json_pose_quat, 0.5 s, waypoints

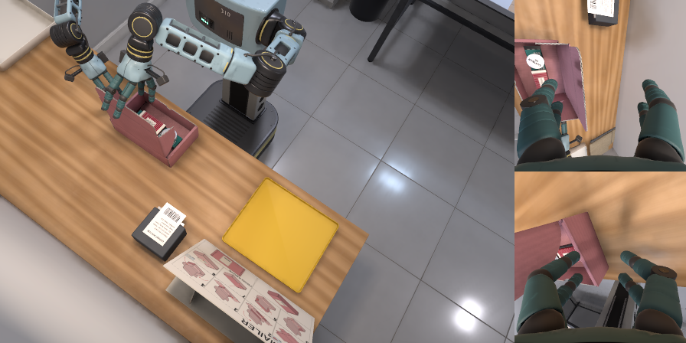R 472 -179 102, -2 47 -88, -33 -84 -44, 54, tips 18 -35 131, 19 35 131, -19 35 131, -19 -35 131. L 555 43 347, 51 1 -86, 86 1 51, 112, tips 19 66 132, 19 -66 131, -19 -66 131, -19 66 131. Base. Camera 860 558 1215, -37 -14 -92, -57 82 10
{"right": {"position": [0.472, -0.179, 0.102], "rotation": [0.238, -0.957, 0.157, 0.052], "gripper": 0.054, "thumb": [0.018, -0.035, 0.131], "index": [0.019, 0.035, 0.131], "middle": [-0.019, 0.035, 0.131], "ring": [-0.019, -0.035, 0.131]}, "left": {"position": [0.555, 0.043, 0.347], "rotation": [0.183, 0.679, 0.686, 0.189], "gripper": 0.112, "thumb": [0.019, 0.066, 0.132], "index": [0.019, -0.066, 0.131], "middle": [-0.019, -0.066, 0.131], "ring": [-0.019, 0.066, 0.131]}, "base": [0.000, 0.000, 0.000]}

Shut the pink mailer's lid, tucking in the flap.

{"right": {"position": [0.491, -0.175, 0.090], "rotation": [0.302, -0.953, -0.003, 0.001], "index": [0.019, 0.036, 0.131], "middle": [-0.019, 0.036, 0.131]}, "left": {"position": [0.605, -0.010, 0.347], "rotation": [0.215, 0.669, 0.676, 0.223]}}
